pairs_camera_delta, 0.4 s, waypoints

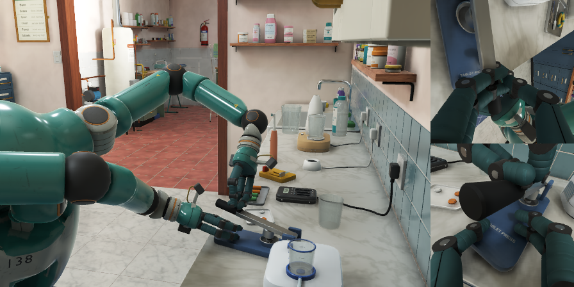R 45 216 1035, 94 32 13, 12 5 -99, 35, tips 0 -26 145, 12 26 147, -12 26 147. L 50 148 1009, -24 88 -42, -40 -48 -78, 0, tips 0 10 144, 12 -1 146, -12 4 142. Camera 1333, 0 -97 -24

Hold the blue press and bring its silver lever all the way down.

R: position x=+10 y=+16 z=+0 rotation rx=-0.9 ry=-4.8 rz=+0.6 grip=+5 thumb thumb_x=+0 thumb_y=-2 thumb_z=+1 index index_x=+0 index_y=+0 index_z=+0 middle middle_x=+0 middle_y=+5 middle_z=+2 | L: position x=+10 y=+13 z=-1 rotation rx=+0.0 ry=+0.0 rz=+0.6 thumb thumb_x=+0 thumb_y=+0 thumb_z=-1 index index_x=+0 index_y=-1 index_z=+0 middle middle_x=+0 middle_y=-10 middle_z=+4
